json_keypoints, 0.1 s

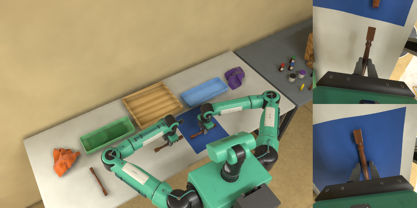R 493 -197 15, -1 0 -100, -100 -5 1, 28. L 483 63 75, 0 1 -100, -100 -5 -1, 16. Base. Camera -326 536 1566, 58 -28 -77, -46 -89 -2
{"right": {"points": [493.7, -196.5, 135.0, 516.9, -195.5, 14.9, 469.3, -197.8, 15.1]}, "left": {"points": [482.8, 62.2, 195.3, 465.5, 62.4, 75.2, 501.1, 64.2, 75.4]}, "base": [0.0, 0.0, 0.000]}

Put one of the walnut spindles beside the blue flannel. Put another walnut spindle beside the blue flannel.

{"right": {"points": [493.9, -196.7, 150.6, 517.2, -195.8, 30.5, 469.6, -198.1, 30.7]}, "left": {"points": [484.2, 52.3, 196.0, 474.7, 52.9, 76.0, 494.7, 54.0, 76.0]}, "base": [0.0, -0.1, 0.000]}
